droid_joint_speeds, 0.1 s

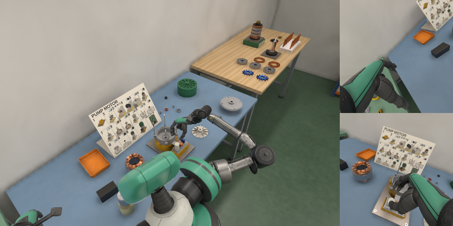R joints 106 128 -63 132 -57 67 -166, 359 -373 177, 1 38 -93, 100 -1 1, 37, tips 15 21 124, 24 73 126, 6 73 126, -10 40 66, -21 39 59. L joints 154 93 -83 126 104 -100 27, 384 330 273, -1 0 -100, -99 17 1, 96, tips 15 12 123, 24 -106 124, 6 -106 126, -10 -40 66, -21 -39 59. Torso joints 109. Base. Camera -153 241 1056, 50 -55 -66, -76 -65 -3

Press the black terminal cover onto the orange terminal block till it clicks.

[0.02, 0.03, -0.06, -0.04, 0.03, 0.00, -0.08, 0.61, 0.000, 0.000, 0.000, 0.000, 0.000, 0.000, 0.000, 0.000, 0.000, 0.000, 0.000, 0.000, 0.000, 0.000, 0.000, 0.02, -0.05, 0.02, 0.03, 0.01, -0.02, 0.07, 0.00, 0.000, 0.000, 0.000, 0.000, 0.000, 0.000, 0.000, 0.000, 0.000, 0.000, 0.000, 0.000, 0.000, 0.000, 0.000, 0.000, -0.015, -0.068, 0.00]
